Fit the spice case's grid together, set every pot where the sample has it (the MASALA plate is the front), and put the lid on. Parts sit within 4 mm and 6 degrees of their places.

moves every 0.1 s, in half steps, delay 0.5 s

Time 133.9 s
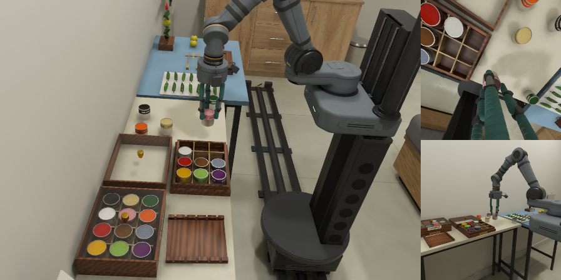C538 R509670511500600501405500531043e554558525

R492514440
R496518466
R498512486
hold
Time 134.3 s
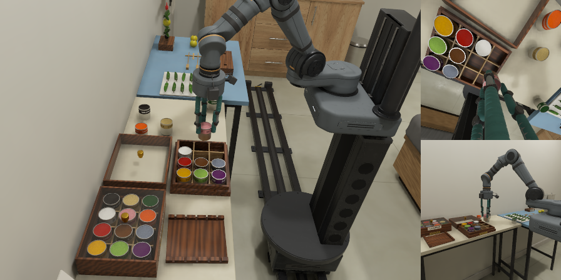C538 R507670490501600501404501529043e551562512

hold
hold
hold
hold
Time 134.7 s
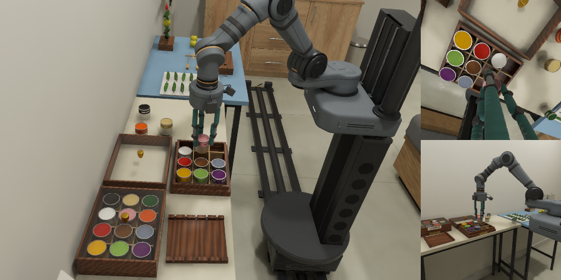C538 R505674479500600500404500527043e549567503

R498518498
R498538498500500498500
R500550498
R498548498
R500538500
R502526500
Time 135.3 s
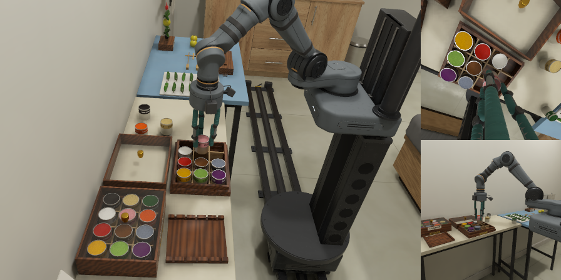C538 R505674479500600500404500527043e549567503

R500514500
hold
hold
R500500500500500500511
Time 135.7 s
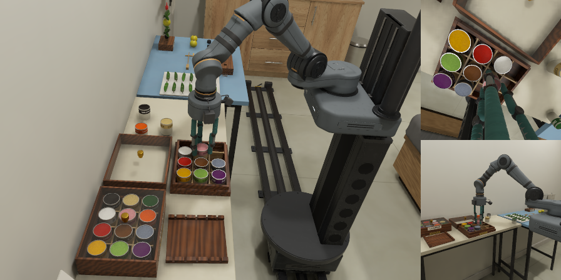C538 R505683478501600500404501527043e545572500

hold
hold
hold
hold
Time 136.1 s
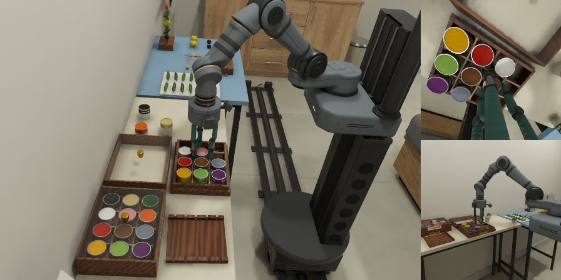C538 R505687478501600500404501527043e543573500

hold
R500474500
R494450504
R468446520500500504500
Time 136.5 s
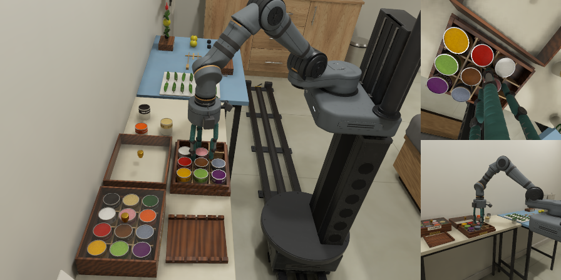C538 R505687478501600500404501527054e543573500

R436458540500502508500
R414476555498502508500
R404490563498502508500
R402498563498502510500
R402500561498502510500
